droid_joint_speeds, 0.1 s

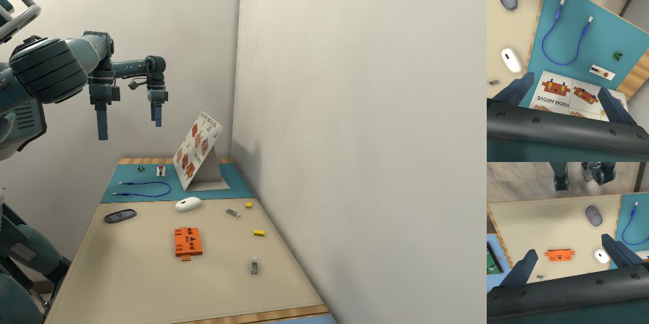R joints 116 47 -86 125 -62 98 -99, 317 -152 318, 0 0 -100, 0 100 0, 110. L joints 103 41 -90 88 -80 99 -132, 502 208 274, 0 0 -100, 0 100 0, 110. Torso joints 399. Base. Camera 330 -1032 508, 39 87 -30, 92 -39 7

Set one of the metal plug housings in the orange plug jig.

[0.02, 0.03, 0.02, 0.04, 0.02, 0.00, 0.02, 0.00, 0.02, 0.01, 0.01, 0.05, 0.01, 0.01, 0.04, 0.00, 0.000, 0.227, -0.001, 0.39]
